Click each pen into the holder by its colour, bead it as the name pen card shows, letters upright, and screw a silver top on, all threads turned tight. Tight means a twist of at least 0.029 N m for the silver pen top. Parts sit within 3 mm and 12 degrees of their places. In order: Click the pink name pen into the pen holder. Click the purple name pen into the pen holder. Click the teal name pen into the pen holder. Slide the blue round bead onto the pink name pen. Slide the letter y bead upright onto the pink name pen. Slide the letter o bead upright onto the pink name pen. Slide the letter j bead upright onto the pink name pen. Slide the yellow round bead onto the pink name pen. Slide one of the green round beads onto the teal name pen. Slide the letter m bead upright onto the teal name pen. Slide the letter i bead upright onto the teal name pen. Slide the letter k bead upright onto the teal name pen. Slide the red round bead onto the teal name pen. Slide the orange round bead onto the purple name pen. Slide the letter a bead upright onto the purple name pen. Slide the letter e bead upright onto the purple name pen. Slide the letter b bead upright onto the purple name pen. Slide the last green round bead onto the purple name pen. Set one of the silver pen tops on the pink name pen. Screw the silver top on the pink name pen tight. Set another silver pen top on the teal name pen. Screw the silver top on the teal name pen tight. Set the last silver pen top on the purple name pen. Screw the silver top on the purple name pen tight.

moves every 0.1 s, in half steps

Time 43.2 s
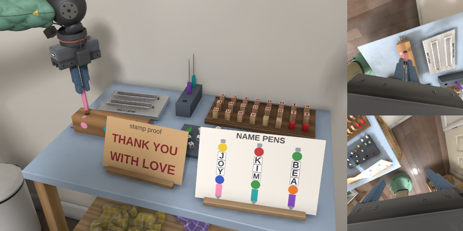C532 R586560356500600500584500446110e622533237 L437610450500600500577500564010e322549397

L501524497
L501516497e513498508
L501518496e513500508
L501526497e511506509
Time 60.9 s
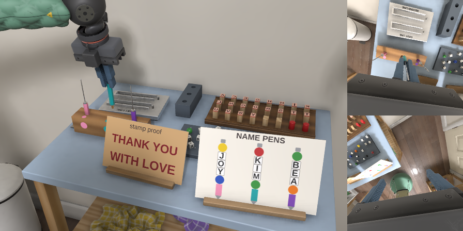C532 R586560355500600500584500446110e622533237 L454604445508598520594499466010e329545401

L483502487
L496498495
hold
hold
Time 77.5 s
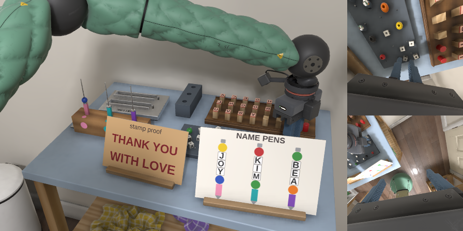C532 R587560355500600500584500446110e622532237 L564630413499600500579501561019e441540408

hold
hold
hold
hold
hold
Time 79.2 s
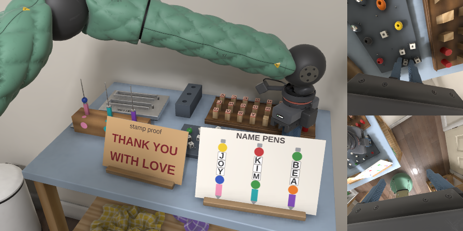C532 R587560355500600500584500446110e622532237 L564635413500600500579500561012e441543408

hold
hold
L496488501
L494470502
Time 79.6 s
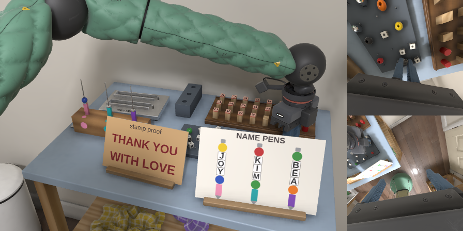C532 R587560355500600500584500446110e622532237 L564634414500600500579500561011e441543408

L477450506500506500500
L446438514500512500500
L419438523500516500500e433476514
L404448528500520500500
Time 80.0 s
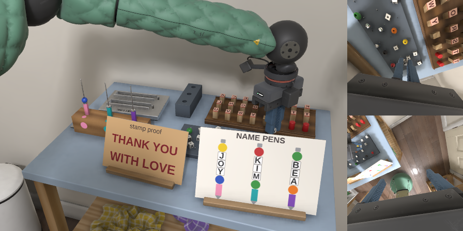C532 R586560355500600500584500446110e622532237 L551621417501600501585499553011e429536410

L398456530498522501500
L398460530498524501500
L398460530501524502500e413496512
L398458528501524502500e414494508
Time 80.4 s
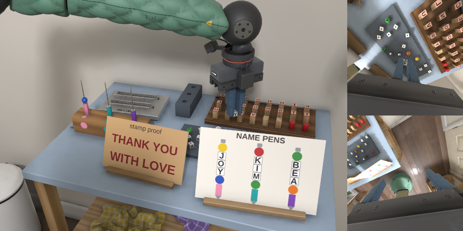C532 R587560355500600500584500446110e622533237 L529613424500600500593500536011e406533413

L400460528500522500500e415500505
L396458531500522500500e412504502
L398460528498522501500e416508501
L400460528498522501500e419508498
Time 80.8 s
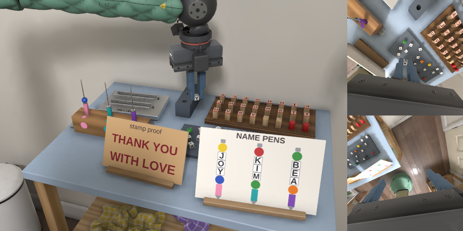C532 R587560355500600500584500446110e622533237 L506604430501600500598499520011e384532413

L398460530501522502500e418510494
L398460530501522502500e419512491
L398460528500524500500e418514490
L396462529500524500500e420516487
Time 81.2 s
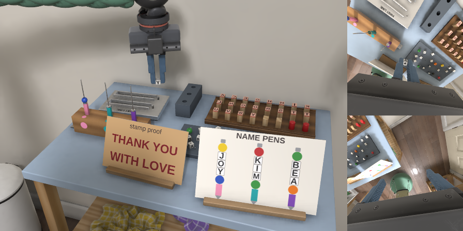C532 R587560355500600500584500446110e622533237 L484596437501600500600499502011e362533410

L396468529501522502500e423522486
L396480531501522502500e427526484
L395490531500524500500e427530483
L394496530498524501500e428532480
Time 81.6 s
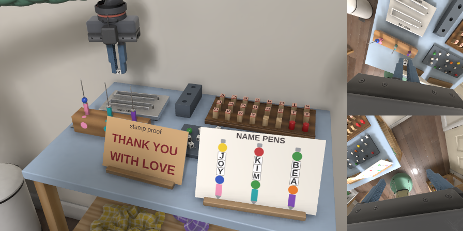C532 R586560355500600500584500446110e622533237 L460593443501600500599499484011e342538405

L392498530501524502500e429534478
L396498529501524502500e435536478
L411500524500520500500e449532481
L436504517500514500500e466526488
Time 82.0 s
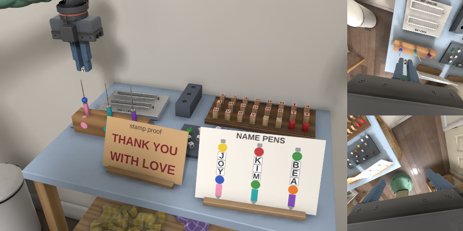C532 R586560355500600500584500446110e622533237 L441593449501600500595499469011e325546398

L465504510501508502500e489514498
L488500502501504502500e503502503
hold
L501496496
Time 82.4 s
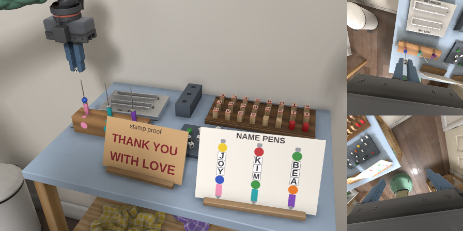C532 R586560355500600500584500446110e622533237 L436594450500600500594500465011e322548397

hold
hold
L501496497
L505496496
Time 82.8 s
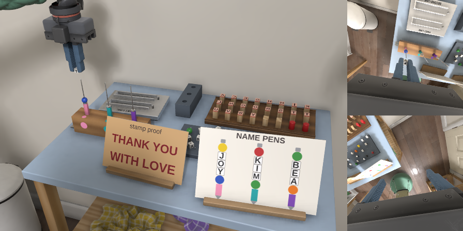C532 R586560356500600500584500446110e622533237 L436594450500600500594500465011e321548397

hold
L503496495
hold
hold
L501510497
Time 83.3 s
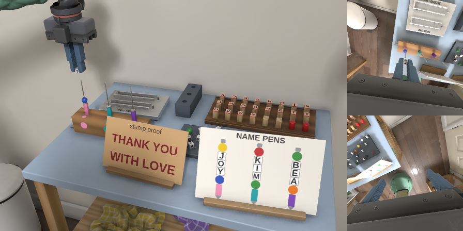C532 R586560355500600500584500446110e622533237 L437594450500600500594500465011e322548397

L502524499
L499524498
L499518498
L501524497
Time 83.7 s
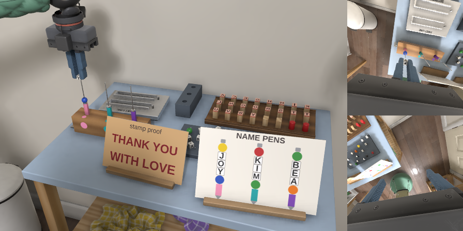C532 R586560356500600500584500446110e622533237 L437600450500600500594500465011e321550397

L501536496
L501538496
L501534497e511502507
L499530498
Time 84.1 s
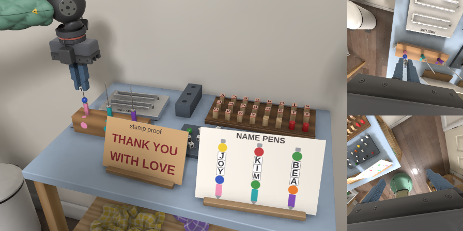C532 R586560356500600500584500446110e622533237 L437608450500600500594500465011e321552398

L499522498
L499514498
L501508497
L501502496
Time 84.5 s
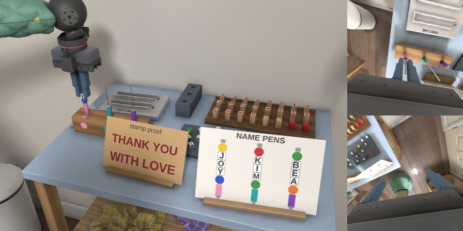C532 R586560355500600500584500446110e622533237 L437613450500600500594500465011e321553398

hold
hold
hold
L501498497500500500510
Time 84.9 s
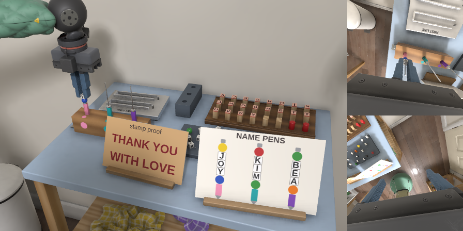C532 R586560355500600500584500446110e622533237 L437613450500600500594500465011e321553398

L501498497500500500507
hold
L499496498
L499486498
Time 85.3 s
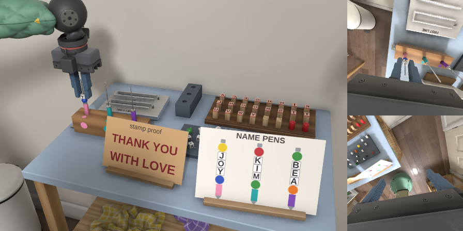C532 R586560356500600500584500446110e622533237 L437613450500600500594500465018e321553398

L501468497
L503442497
L504414494500498500500e518470504
L526416489500490500500e533460510
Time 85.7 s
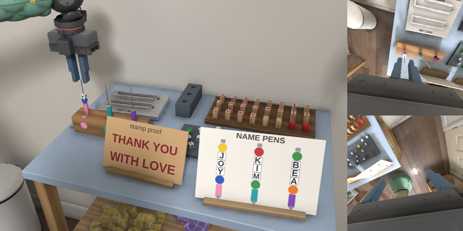C532 R586560355500600500584500446110e622533237 L438599450501600500594499467018e322550397

L564442476500480500500e561458524
L590470467501472502500e579460533
L600488466501470502500e586464534
L602496465500468500500e591466532
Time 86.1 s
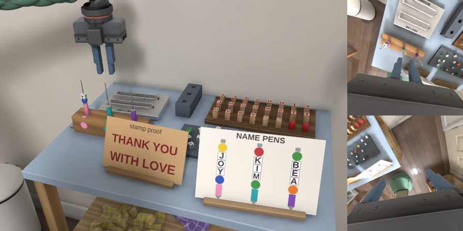C532 R587560356500600500584500446110e622533237 L458594444499600500599501487018e335541403

L600496464499468498500e592470530
L597504463501468497500e594474527
L593520464502470499500e594482527
L585542469500474500500e589496527
